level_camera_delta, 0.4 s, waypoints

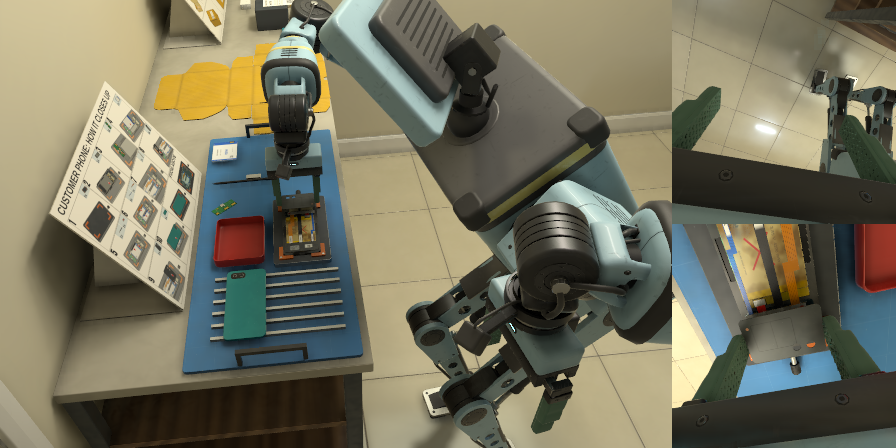R -114 786 939, 0 100 0, -100 0 -9, 69. L 185 596 374, 0 100 0, -27 0 96, 110. Base. Camera 1662, -3 68 74, 100 4 0

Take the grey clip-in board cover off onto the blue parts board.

R513499356500500500486 L500500500 B500500500
